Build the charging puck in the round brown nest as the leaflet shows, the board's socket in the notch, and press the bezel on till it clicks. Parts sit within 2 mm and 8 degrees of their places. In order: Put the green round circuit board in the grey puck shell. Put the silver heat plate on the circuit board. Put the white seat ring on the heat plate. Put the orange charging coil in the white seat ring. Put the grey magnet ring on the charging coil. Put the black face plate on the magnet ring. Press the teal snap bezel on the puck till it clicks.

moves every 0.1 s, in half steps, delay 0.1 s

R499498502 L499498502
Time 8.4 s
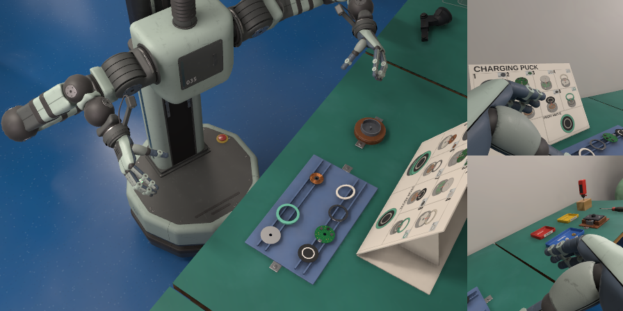C552 R454767449588545482483495402080t513490603i518589604m503590605r489590602e362778494 L579765526455549426432535564081t513510603i518411604m503411605r489410602e572786637

B499497495
B496490481
B493480462
B490472447
L488496497 B488468439
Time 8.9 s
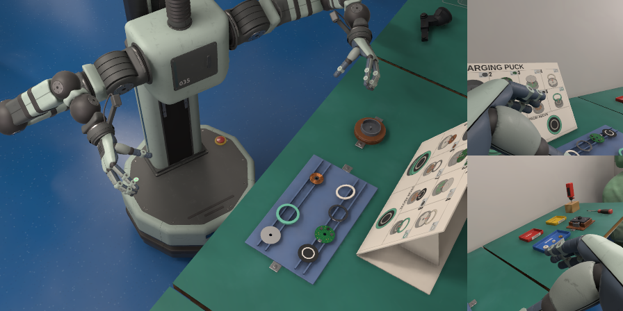C552 R434767448585545474473494404080t513490603i518589604m503590605r489590602e346778502 L566765513447549430438534571081t513510603i518411604m503411605r489410602e570785623

B487468438
B488471444
B491477456
B495486473
hold
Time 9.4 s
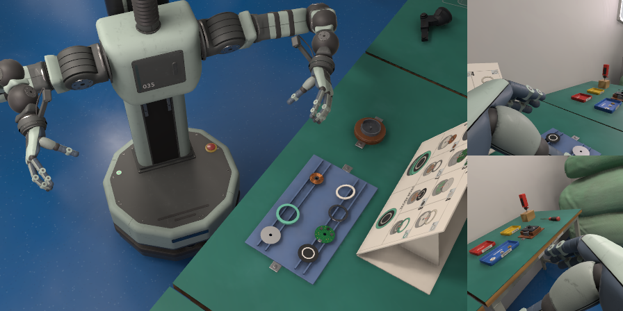C552 R394767452579545459456495410080t513490603i518589604m503590605r489590602e319777520 L536765492436549441452535581081t513510603i518411604m503411605r489410602e561786600

hold
hold
hold
hold
R495500502
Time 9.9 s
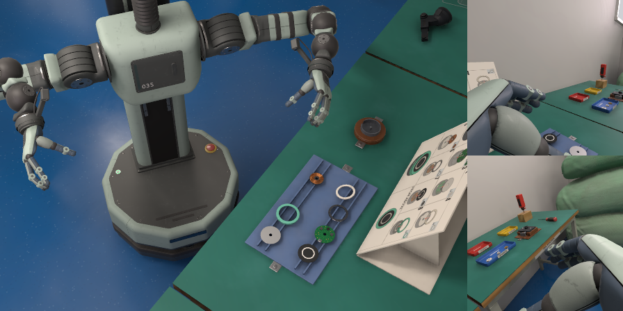C552 R396767452579545459456495410080t513490603i518589604m503590605r489590602e320777520 L537765492436549441452534581081t513510603i518411604m503411605r489410602e561786600

hold
hold
hold
Lm500503500
Li498500500m500520498r500513501
Li496500500m501543483r500537494
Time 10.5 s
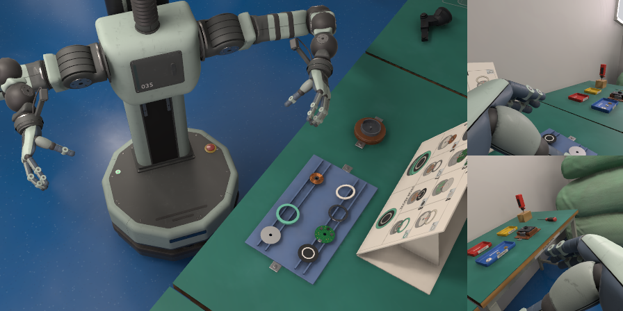C552 R395767452579545459456495410080t513490603i518589604m503590605r489590602e319778521 L537765492436549441452534581081t513510603i517411604m503417605r489413603e561786600

Li496500500m502546463r502552471
Li497500500m501529463r502540456
Lm501510478
Lr501504483
Lm500501495r500501494
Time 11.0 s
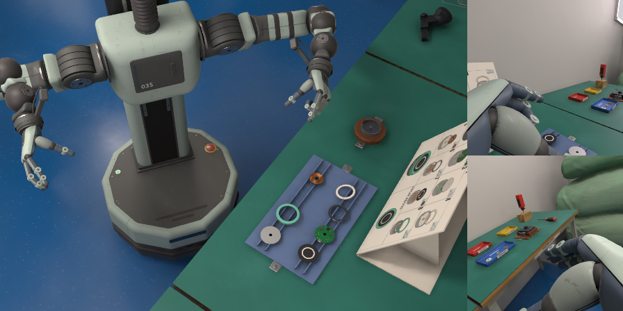C552 R395767452579545459456495410080t513490603i518589604m503590605r489590602e319778521 L537765492436549441452534581061t513511603i513411604m505463566r491466560e561786600

Lt500499500i500501500r500500496
L503504499t500496501i500504501
L508512492502498501500t500493501i500507501
L516524483506494502500t500490501i500509501
L524536474507492503500t500489500i500510500
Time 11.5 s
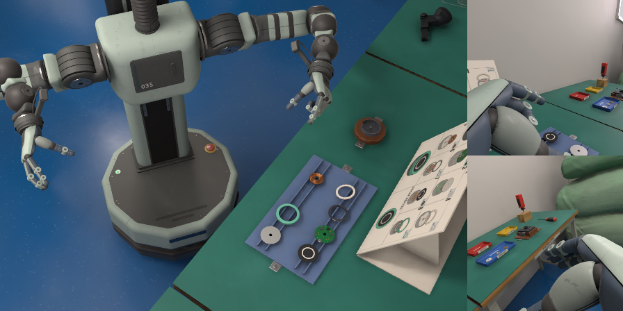C552 R395767452579545459456495410080t513490603i518589604m503590605r489590602e319778521 L538767490436549441451533581053t513505604i513417605m505463562r491466556e561785599

L533550464512486507500t500489500i500510500
L538558458518480510500t500489500i500510500
L538558458521474511500t500494500i500506500
L537556459523474512500t500495500i500505500
L537556459521474511500t500490499i500511499r500500499
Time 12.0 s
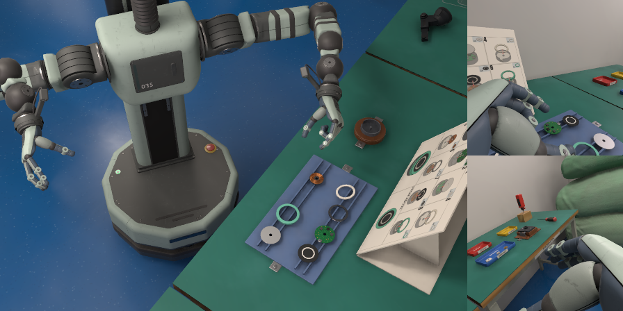C552 R395767452579545459456495410080t513490603i518589604m503590605r489590602e319778521 L549783478443554438434514574030t513490604i513432605m505463562r491466556e563778594

L538556458520476509500t500501500i500501500
L534550462517482507500t500501500i500499500
L529544469511488505500
L520532478506492502500r500500501
L513518486502496501500
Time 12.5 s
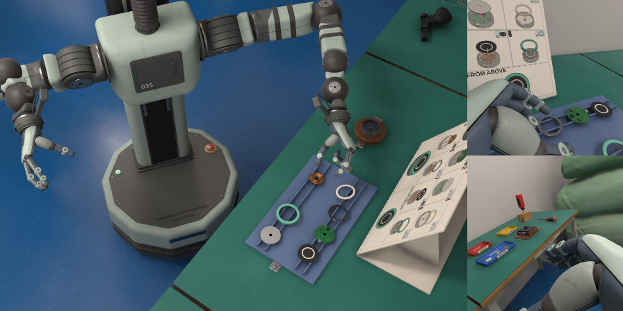C552 R395767452579545459456495410080t513490603i518589604m503590605r489590602e319778521 L558796469448559438423501564027t513488604i513434605m505463562r491466555e564769585

L507508494
hold
hold
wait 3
L497496503
hold
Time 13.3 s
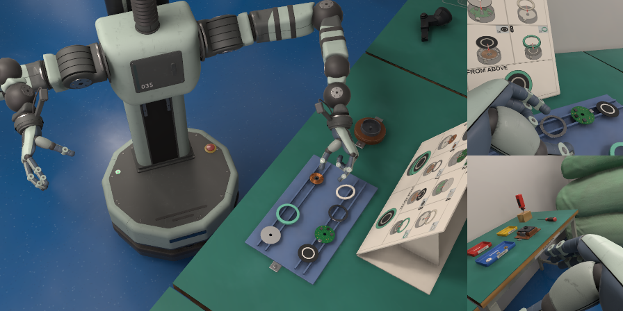C552 R395767452579545459456495410080t513490603i518589604m503590605r489590602e319778521 L559797468449559438423501564027t513488604i513434605m505463562r491466556e564769584

hold
hold
L497502492
L492504483502498501500
L489508476502488501500
L487510470502478501500
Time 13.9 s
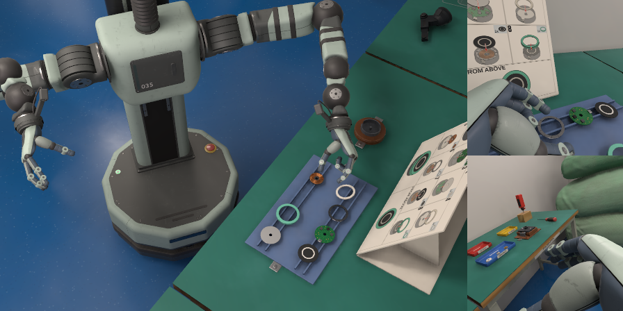C552 R395767452579545459456495410080t513490603i518589604m503590605r489590602e319778521 L558797465449559437422500563027t513488604i513434605m505463562r491466556e564766581

L483510469503472499500
L482510471505466498500e490468441
L483510473504462500500
L486510477504460500500
L487508479505460498500
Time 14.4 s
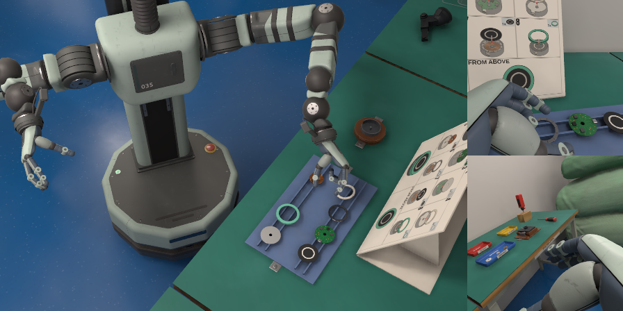C552 R395767452579545459456495410080t513490603i518589604m503590605r489590602e319778521 L554801457470561427407498537027t513488604i513434605m505463562r491466556e560757565

L486508481505460498500
L486506481504460500500
L488508482504460500500
L489510480504460500500
L488512477504460500500
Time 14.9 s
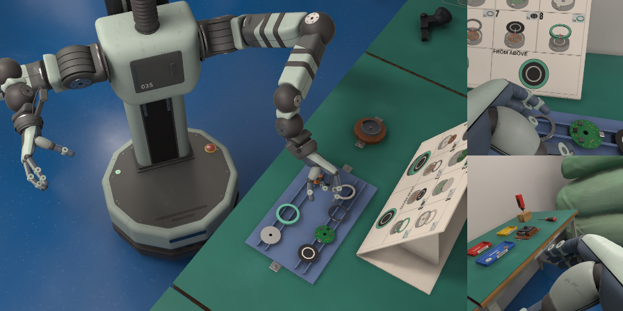C552 R395767452579545459456495410080t513490603i518589604m503590605r489590602e319778521 L552803451498565424400498502027t513488604i513434605m505463562r491466556e547748540

L488514477504460500500e411488407
L488516477504462500500e407492417
L488518477503468499500e416502431
L490520483503476499500e430510446
L495520491503484499500e450512463
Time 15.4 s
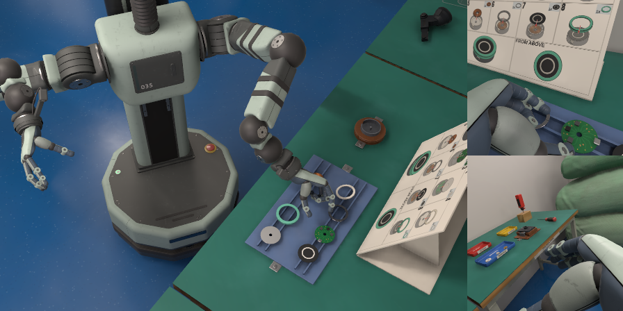C552 R395767452579545459456495410080t513490603i518589604m503590605r489590602e319778521 L550808445522568430405499469028t513488604i513434605m505463562r491466556e526747520

L497514497500490500500e468508478
hold
L501502503500498500500
hold
hold
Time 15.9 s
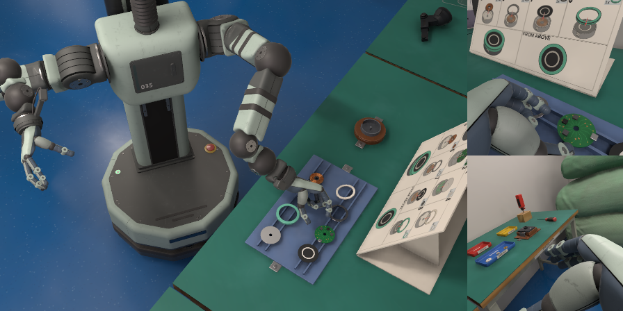C552 R395767452579545459456495410080t513490603i518589604m503590605r489590602e319778521 L549811444527568432407500463028t513488604i513434605m505463562r491466556e521748517

hold
hold
L502498501
L504500502
hold
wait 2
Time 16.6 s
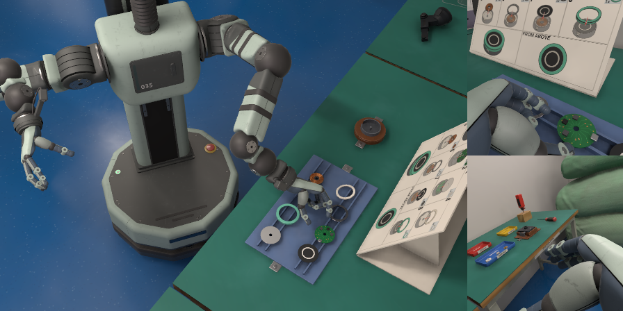C552 R395767452579545459456495410080t513490603i518589604m503590605r489590602e319778521 L549811443527568432407500463028t513488604i513434605m505463562r491466556e522748517

L504500495
L509500489e490504493
L515506480500502500500e484504491
L517510475500504500500
L514516478500504500500
L511518485
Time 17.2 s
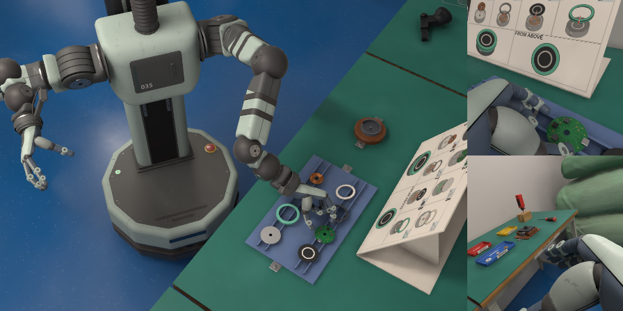C552 R395767452579545459456495410080t513490603i518589604m503590605r489590602e319778521 L552813438526568432406500465028t513488604i513434605m505463562r491466556e519750515

L507516494
L503512499
hold
hold
Lt499499500
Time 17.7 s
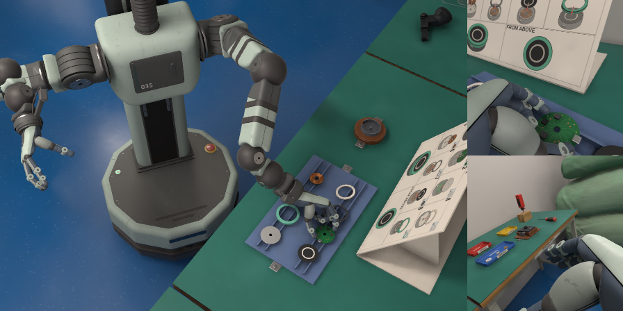C552 R395767452579545459456495410080t513490603i518589604m503590605r489590602e319778521 L553816437525568431406500465028t513488604i513434605m505463562r491466556e519753514

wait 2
Lt499498500i499501500
Lt499495500i499505500
Li500502500
Lt499495500i500499500
Lt499496500
Lt499496500
Lt499495500
Lt499498499i500502500
Lt500494499i501507500m500500499r500500498
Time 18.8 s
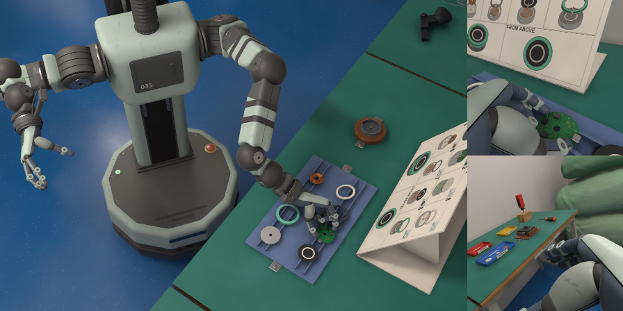C552 R395767452579545459456495410080t513490603i518589604m503590605r489590602e319778521 L553816437525568431406500465023t514483605i512433605m505463562r491466556e519753514

Lt500492498i501508499m500500497
L504500502r500500497
L504494502t500492499i500506499m500500497
L504486502m500500497r500500498
L502478501t500493499i500505500r500500498
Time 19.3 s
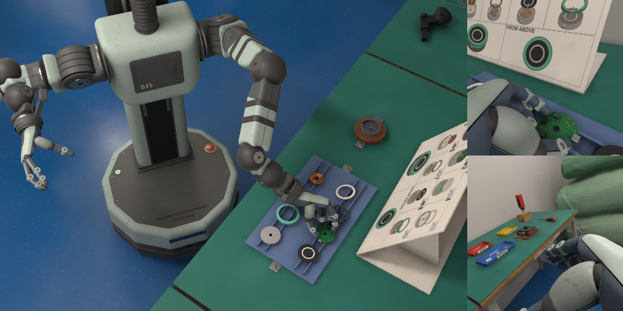C552 R395767452579545459456495410080t513490603i518589604m503590605r489590602e319778521 L553815437525568432406500465021t513483604i513436605m505463558r491466553e519752515

L499472502t500496499i500504500m500500498r500500498
L498480504r500499498
L501492503
Lm500500501r500499500
hold
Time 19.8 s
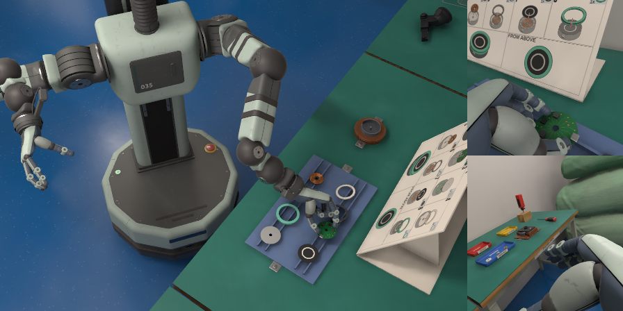C552 R395767452579545459456495410080t513490603i518589604m503590605r489590602e319778521 L553811436525568431406500465021t513482604i513435605m505463556r491465550e519750515

L500498504
L504492511500502500500
L510486517500506500500
L521484533500510500500
L531484550500516500500
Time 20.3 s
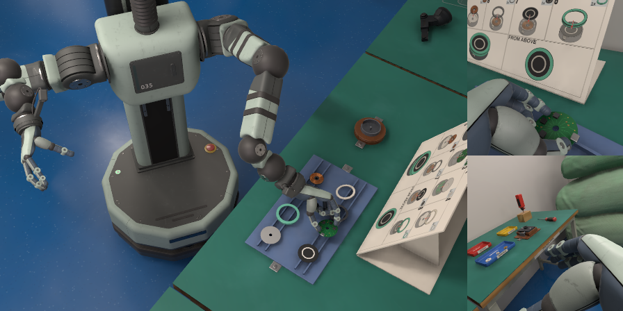C552 R395767452579545459456495410080t513490603i518589604m503590605r489590602e319778521 L554809439523568431405500468021t513482604i513435605m505463557r491465551e523746519

L542484568500522500500
L548486580500530500500
L548490582502534501500
L544492575502536501500
L539494567500538500500
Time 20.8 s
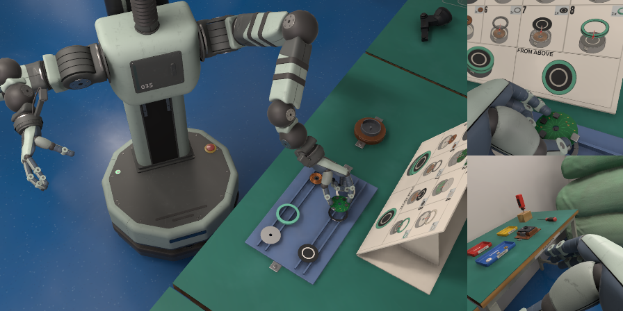C552 R395767452579545459456495410080t513490603i518589604m503590605r489590602e319778521 L564806455509569428401501489021t513482604i513435605m505463557r491465551e541739541

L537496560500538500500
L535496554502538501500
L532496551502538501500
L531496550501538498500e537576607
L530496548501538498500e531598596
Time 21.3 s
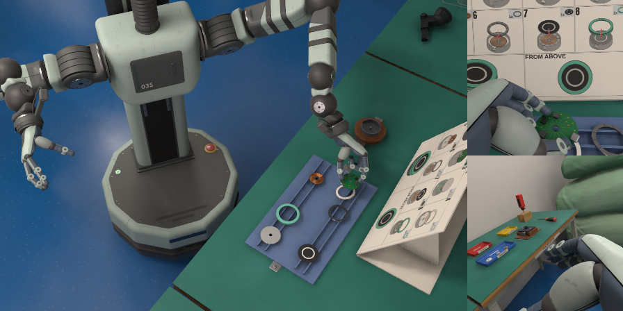C552 R395767452579545459456495410080t513490603i518589604m503590605r489590602e319778521 L574805472481569431404500526021t513482604i513435605m505463557r491465551e560753581

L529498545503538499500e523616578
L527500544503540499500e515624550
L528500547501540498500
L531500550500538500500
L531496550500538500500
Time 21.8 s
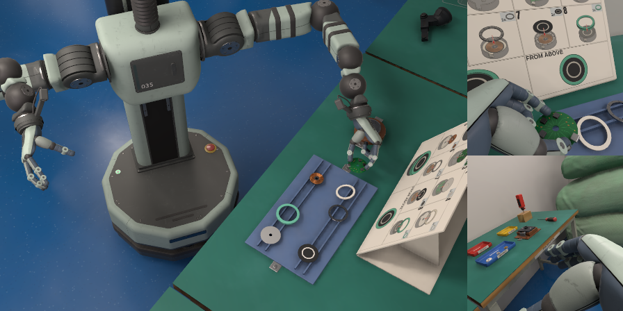C552 R395767452579545459456495410080t513490603i518589604m503590605r489590602e319778521 L581805484459570442419501558021t513482604i513435605m505463557r491465551e563781594

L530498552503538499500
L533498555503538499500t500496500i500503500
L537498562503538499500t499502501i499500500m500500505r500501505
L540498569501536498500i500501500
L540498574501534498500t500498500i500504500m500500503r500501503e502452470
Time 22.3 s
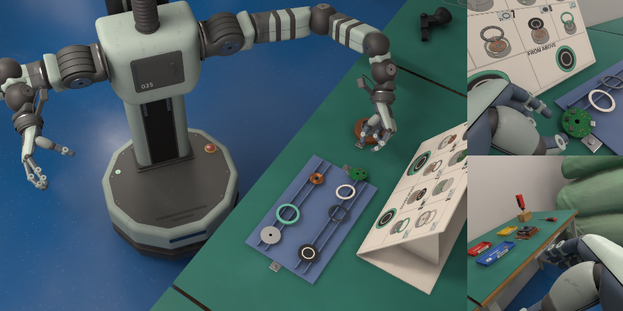C552 R395767452579545459456495410080t513490603i518589604m503590605r489590602e319778521 L589805500442571460444500583015t513479604i513440605m505464560r491466553e563776593

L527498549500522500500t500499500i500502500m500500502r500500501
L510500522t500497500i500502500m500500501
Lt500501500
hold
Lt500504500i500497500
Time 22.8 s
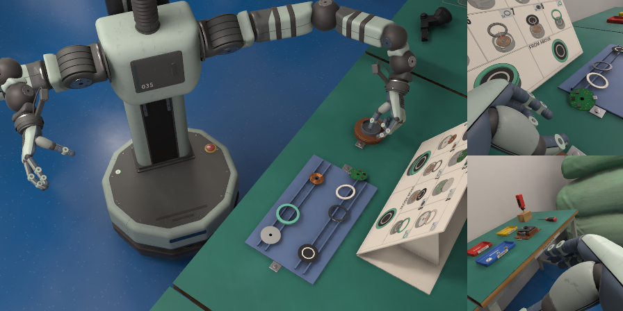C552 R395767452579545459456495410080t513490603i518589604m503590605r489590602e319778521 L594805508437571468455500589013t513478604i513442605m505464562r491466555e564772589

L494494493t500507500i500494500
L489494484497498501500t500509500i500491500
L482500475495490502500t500509500i500492500
L481508474492482503500t500506500
L481508474489474506500
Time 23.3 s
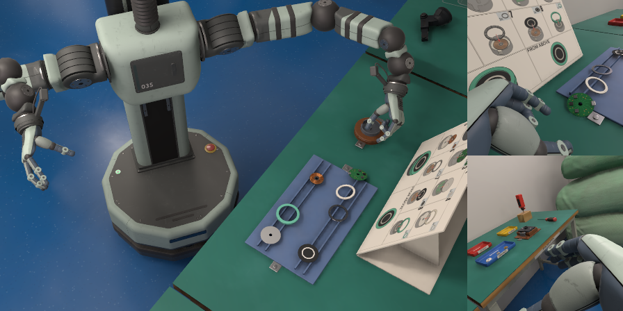C552 R395767452579545459456495410080t513490603i518589604m503590605r489590602e319778521 L592805504438570464450501587028t513488604i513433605m505464562r491466555e563777593

L482510477486470507500
L483510479484468506500e483568540
L483512479484466506500e482560538
L484514482486466507500
L484516482486470507500
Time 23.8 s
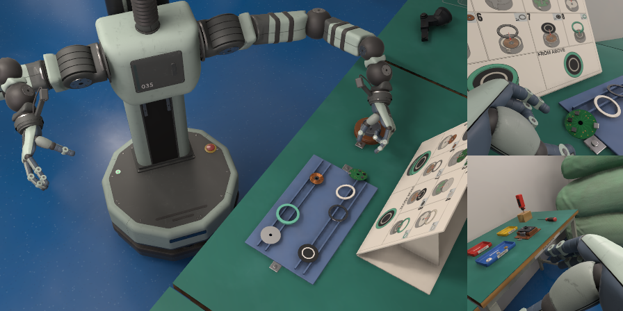C552 R395767452579545459456495410080t513490603i518589604m503590605r489590602e319778521 L588808497448560439428508569030t513490604i513432605m505464562r491466555e559793602

L484518482489476506500
L487518486491482505500
L491516492495488502500
L495514496496494500500
hold
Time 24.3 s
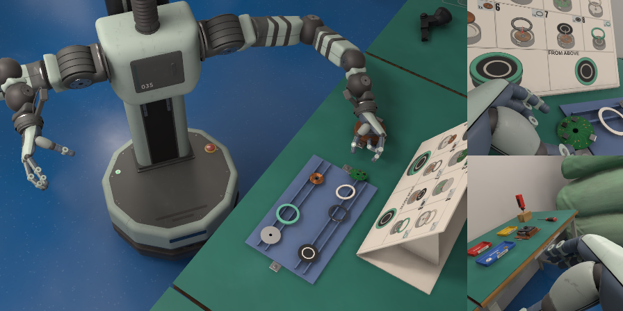C552 R395767452579545459456495410080t513490603i518589604m503590605r489590602e319778520 L585813492458553426416509554030t513490604i513432605m505464562r491466555e556800605

L499502502
hold
hold
L499498502500498500500
hold
L495498496
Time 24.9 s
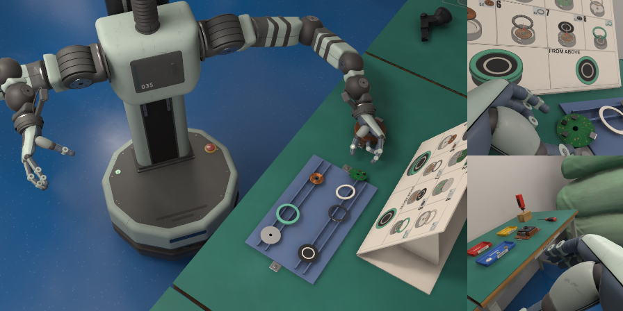C552 R395767452579545459456495410080t513490603i518589604m503590605r489590602e319778520 L585813492459552425416510553030t513490604i513432605m505464562r491466555e556801605

L492500488503500499500
L491502476505500498500
L486504466506498496500e518460477
L486510468505498498500e517456481
L487514475
